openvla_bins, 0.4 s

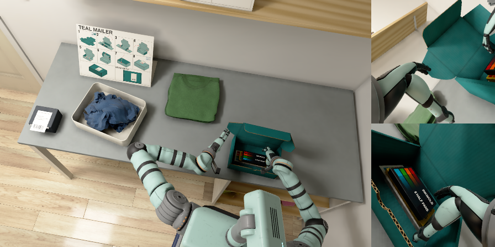R 410 189 1540, -5 43 90, -2 -90 43, 81, tips 13 -14 101, 18 93 102, 3 93 103. L 179 90 1479, 30 -11 95, -47 85 25, 81, tips 12 19 99, 18 -98 99, 3 -98 100. Base. Camera 1496, 5 -43 -90

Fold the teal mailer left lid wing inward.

127 140 154 128 128 128 255 128 128 128 128 128 128 128 128 128 121 94 151 169 157 124 255 128 128 128 128 128 128 128 128 128 128 128 128
